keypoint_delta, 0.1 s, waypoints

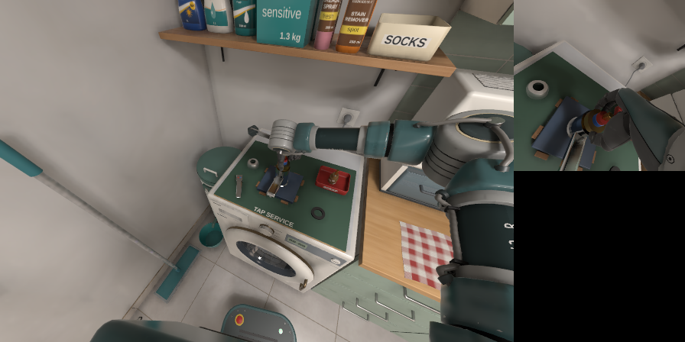R 102 467 455, -1 100 -1, 48 1 88, 39, tips 13 21 124, 24 75 125, 6 75 125, -10 40 58, -21 40 53. Base. Head 12 48. Camera 603, 0 75 67, 100 0 0

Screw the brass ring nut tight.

R500500502486500545517500455t505526493i498487498m500489497r500501499l500501499 B500500500 E498499
